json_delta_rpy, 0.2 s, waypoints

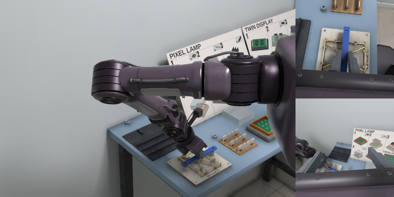R 429 -10 463, 49 79 -37, 85 -53 -2, 110. L 393 246 51, 34 -46 -82, -81 -59 0, 15. Base. Camera -803 468 991, 86 -3 -51, -4 -100 0

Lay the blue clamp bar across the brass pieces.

{"right": {"position": {"x": 0.3, "y": -0.1, "z": -0.1}}, "left": {"position": {"x": 0.0, "y": -1.0, "z": -3.4}, "grip": 0.00}}
